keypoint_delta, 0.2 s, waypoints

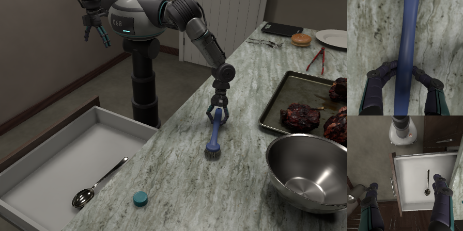R -268 400 975, 0 100 0, 87 0 -49, 83, tips 0 -50 96, 8 49 97, -8 49 97. L 151 611 790, -7 95 -31, -98 0 21, 18, tips 0 14 95, 8 -15 96, -8 -16 97. Camera 632, 0 60 80, 100 0 0

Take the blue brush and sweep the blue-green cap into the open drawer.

R500500500 L499486500515501496486501503t500479489i500518492m500519492
